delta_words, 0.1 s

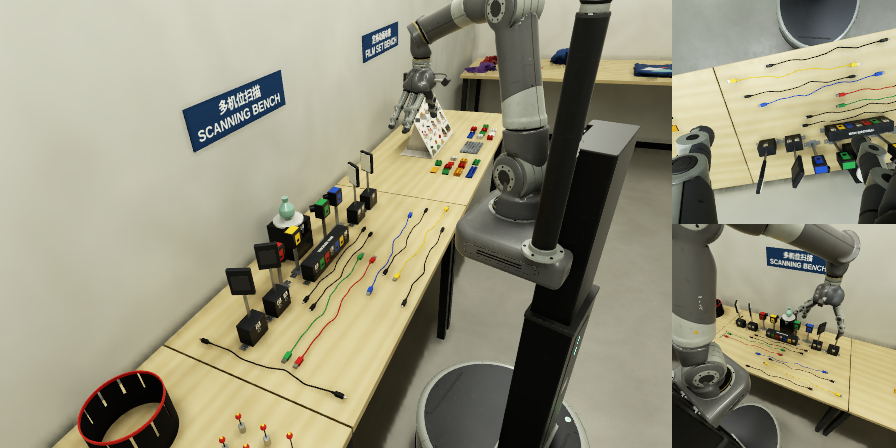R 252 488 1440, 0 100 0, -67 0 -75, 152, tips 0 -92 176, 30 124 157, 0 90 178, -30 124 157. Base. Camera 956, -4 52 85, 100 8 0

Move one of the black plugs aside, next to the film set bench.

R left 17 down 33 near 3 ccw 4 close 16t500512500i500500500m500488500r500500500 B500500500
